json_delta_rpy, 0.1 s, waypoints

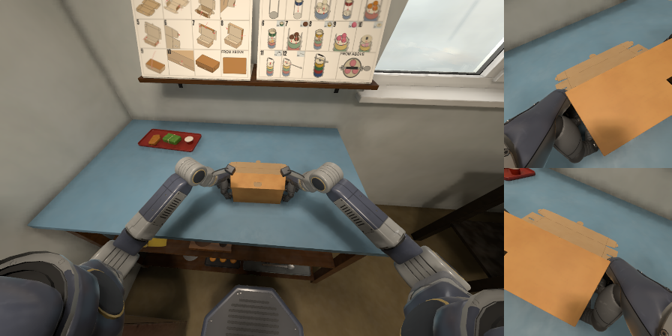R 488 -88 2, -20 33 -92, 98 7 -19, 10, tips 17 29 106, 18 65 108, 6 43 75, -10 41 66, -21 39 59. L 484 111 2, -20 -33 -92, -98 7 18, 10, tips 17 -29 107, 18 -64 107, 6 -44 74, -10 -40 66, -21 -39 60. Base. Head 4 48. Camera 112 6 573, 67 5 -74, 7 -100 0

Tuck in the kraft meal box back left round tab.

{"right": {"position": {"x": -25.1, "y": -1.1, "z": -2.2}, "rotation": {"roll": -0.1, "pitch": 2.1, "yaw": 0.0}, "thumb": {"thumb_x": 1.5, "thumb_y": 0.3, "thumb_z": 0.2}, "index": {"index_x": -0.3, "index_y": -1.3, "index_z": -0.2}, "middle": {"middle_x": -0.1, "middle_y": 0.2, "middle_z": 0.3}, "little": {"little_x": 0.5, "little_y": 0.1, "little_z": -0.8}}, "left": {"position": {"x": -25.5, "y": 2.5, "z": -2.8}, "rotation": {"roll": 0.3, "pitch": 2.6, "yaw": 0.0}, "thumb": {"thumb_x": 1.9, "thumb_y": -0.9, "thumb_z": -0.1}, "index": {"index_x": -0.2, "index_y": 0.4, "index_z": -0.1}, "middle": {"middle_x": 0.3, "middle_y": 0.6, "middle_z": 0.7}, "ring": {"ring_x": -0.9, "ring_y": -0.1, "ring_z": -0.5}, "little": {"little_x": -0.5, "little_y": -0.8, "little_z": -1.3}}, "base": {"forward": 0.9, "left": -0.4, "turn_left": 0.0}, "head": {"pan": -0.4, "tilt": 0.0}}
